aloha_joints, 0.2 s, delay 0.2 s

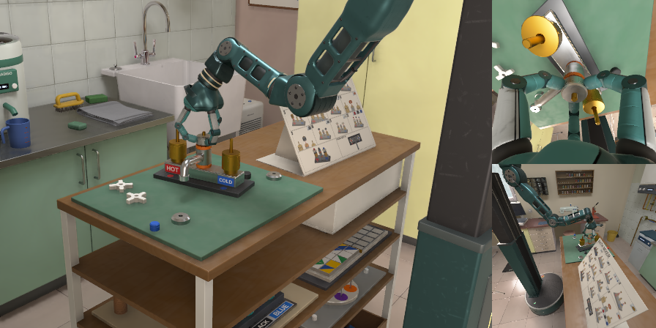R joints 4 29 79 30 -81 133, 583 15 121, 0 0 -100, -70 -71 0, 32, tips 0 -24 136, 22 12 136, -21 12 136. Torso joints 833. Base. Camera -417 900 568, 65 -68 -35, -71 -70 4
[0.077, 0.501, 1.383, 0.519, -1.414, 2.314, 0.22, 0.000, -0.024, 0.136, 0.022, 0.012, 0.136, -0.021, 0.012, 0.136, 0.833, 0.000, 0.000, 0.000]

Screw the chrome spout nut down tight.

[0.000, 0.433, 1.500, 0.148, -1.249, 2.922, 0.12, 0.000, -0.024, 0.135, 0.020, 0.011, 0.135, -0.020, 0.011, 0.135, 0.833, 0.000, 0.000, 0.000]
